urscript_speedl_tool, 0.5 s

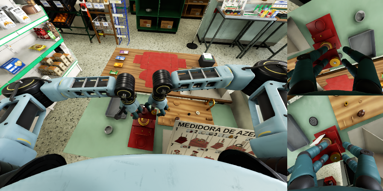R 65 476 221, 0 100 -1, 86 -1 -51, 35, tips 18 -26 131, 19 25 131, -19 26 131, -19 -26 131. L -63 476 205, 0 100 0, -86 0 51, 35, tips 19 26 131, 19 -25 131, -19 -26 131, -19 25 131. Base. Camera 729, 0 84 55, 100 0 0

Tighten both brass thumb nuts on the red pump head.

speedl(in_tool([-0.003, 0.010, 0.000, 0.00, 0.00, 0.55]), a=5) # right
rq_move(228) # right
set_thumb([0.000, 0.022, 0.000]) # right
set_index([0.000, -0.019, 0.000]) # right
set_middle([0.000, -0.020, 0.000]) # right
set_ring([0.000, 0.021, 0.000]) # right
speedl(in_tool([-0.002, 0.011, -0.001, -0.01, 0.00, 0.56]), a=5) # left
rq_move(230) # left
set_thumb([0.000, -0.021, -0.002]) # left
set_index([0.000, 0.022, -0.002]) # left
set_middle([0.000, 0.022, -0.001]) # left
set_ring([0.000, -0.026, 0.000]) # left
set_base([0.000, 0.000, 0.000])
